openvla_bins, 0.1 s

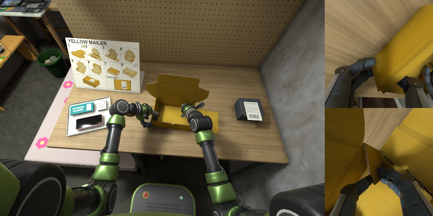R 142 24 915, 7 5 100, 57 82 -9, 0, tips 0 -8 145, 12 4 144, -12 9 147. L -52 81 883, 36 52 78, 83 -56 -1, 11, tips 0 15 144, 12 -15 144, -12 -10 144. Base. Camera 829, 0 -52 -86

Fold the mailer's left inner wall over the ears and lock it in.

128 128 128 128 128 128 0 128 128 128 128 128 128 128 128 128 127 128 128 128 125 130 0 128 128 128 128 128 128 128 128 128 128 128 128
